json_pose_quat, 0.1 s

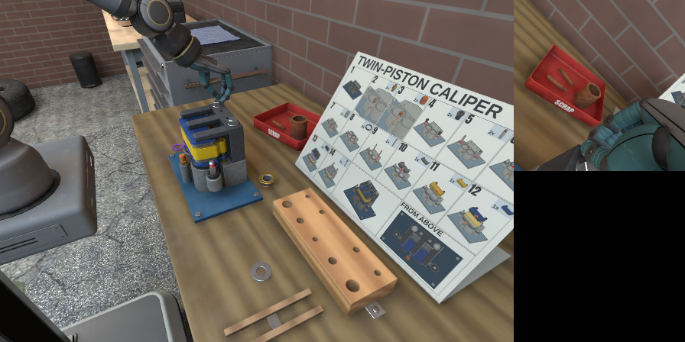R 490 55 175, 1 0 -100, 100 -6 1, 0, tips 21 44 99, 21 48 105, 8 48 103. Base. Camera 306 -562 457, 32 72 -62, 90 -43 -3
{"arm": {"position": [0.490, 0.055, 0.175], "rotation": [0.003, 0.729, 0.684, 0.002], "gripper": 0.000, "thumb": [0.021, 0.044, 0.099], "index": [0.021, 0.048, 0.105], "middle": [0.008, 0.048, 0.103]}, "base": [0.000, 0.000, 0.000]}

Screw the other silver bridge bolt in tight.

{"arm": {"position": [0.487, 0.054, 0.174], "rotation": [0.002, 0.731, 0.683, 0.000], "thumb": [0.016, 0.046, 0.097], "index": [0.018, 0.041, 0.101], "middle": [0.005, 0.044, 0.100]}}
